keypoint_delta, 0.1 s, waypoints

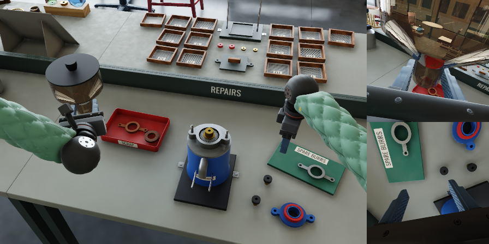R 298 831 706, -1 100 0, -45 0 -89, 74. L -299 645 692, -19 16 97, 98 0 20, 47. Base. Camera 1016, -3 72 69, 100 4 0

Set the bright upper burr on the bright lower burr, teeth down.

R563555492499500500501501499 L499500500491499498510500502 B500500500
